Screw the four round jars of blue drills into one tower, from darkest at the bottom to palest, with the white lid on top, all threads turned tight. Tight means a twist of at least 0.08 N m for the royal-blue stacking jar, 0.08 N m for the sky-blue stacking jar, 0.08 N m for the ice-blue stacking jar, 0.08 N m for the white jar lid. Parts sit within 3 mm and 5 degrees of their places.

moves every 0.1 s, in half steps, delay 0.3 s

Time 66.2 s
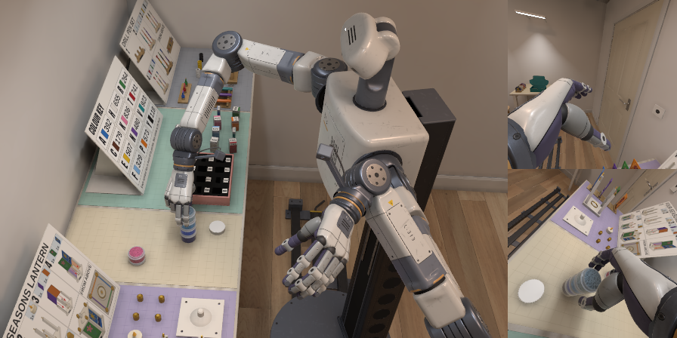C543 R462818537500600501486501401062t515508624i524585626m507585626r490540566l479539559e491738630 L522696397424556466491543590096t515512623i521394624m504394625r487393622l472396602e603730389

R500500498498394500500e463516418
R500502500500392500500
R500500500502394500500e465496404
R500500500502394500500
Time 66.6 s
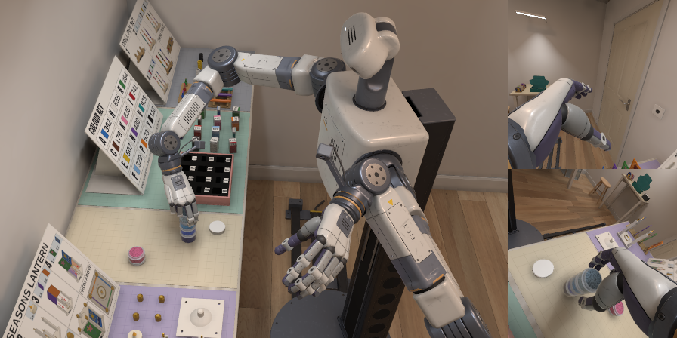C543 R462818537500600500554500416062t515508624i524585626m507585626r490540566l479539559e487746620 L522696398424556466491543590096t515512623i521394624m504394625r487393622l472396602e603730389

R498500500500394502500e475480411
R498502502500394502500
R496500502502394502500e486478427
R498500502502392502500
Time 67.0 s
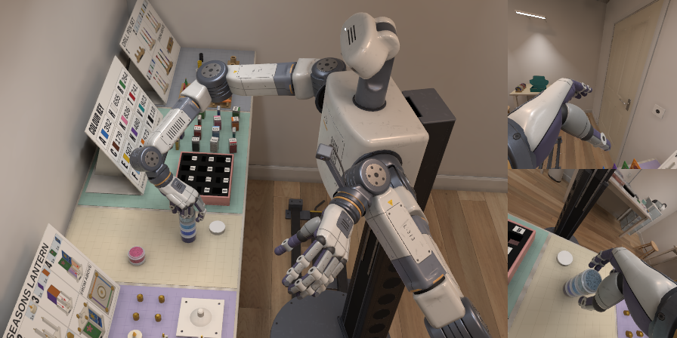C543 R462818537501600500598499479062t515508624i524585626m507585626r490540566l479539559e480746601 L522696397424556466491543590096t515512623i521394624m504394625r487393622l472396602e603730389

R498500500502392502500
R498500500502400502500e496476468
R498500500502438500500
R500500500500476500500
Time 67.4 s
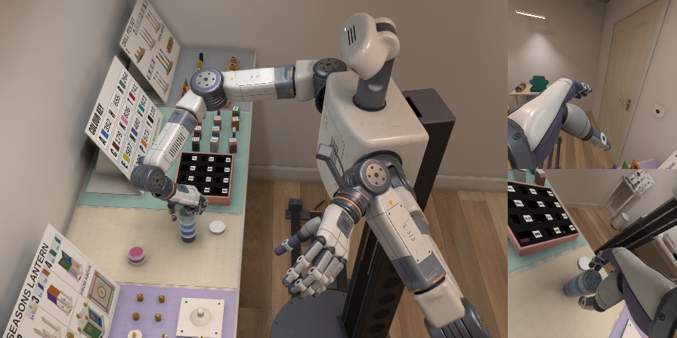C543 R462818537501600499589500545062t515508624i524585626m507585626r490540566l479539559e477742587 L522696397424556466491543590096t515512623i521394624m504394625r487393622l472396602e603730389

R500502502
hold
hold
hold
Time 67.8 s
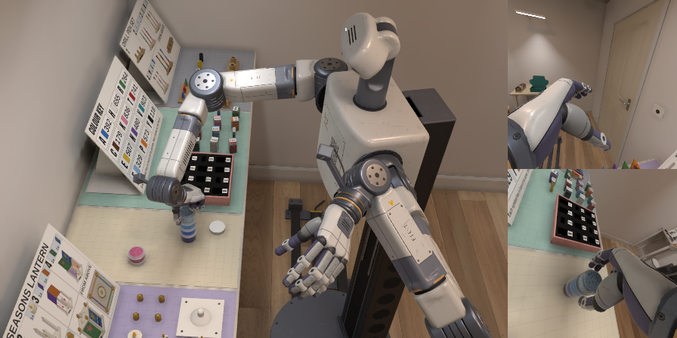C543 R462818537501600500550499587062t515508624i524585626m507585626r490540566l479539559e477739582 L522696397424556466491543590096t515512623i521394624m504394625r487393622l472396602e603730389

R502502500t500512500i500489500m500488500
R504502500
R502502500t500511500i500489500m500487500
Rt500503499i499498499m500498499
